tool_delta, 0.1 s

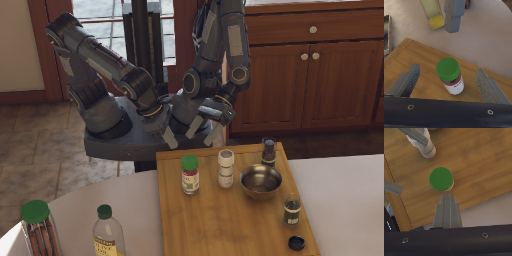R -81 1094 1373, 40 91 -5, -20 3 -98, 0. L -5 1111 1423, -57 52 -64, -58 29 76, 84. Camera 1303, -1 60 80, 100 2 0

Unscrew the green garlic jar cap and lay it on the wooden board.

R501500502500499500540 L500501486500500500495
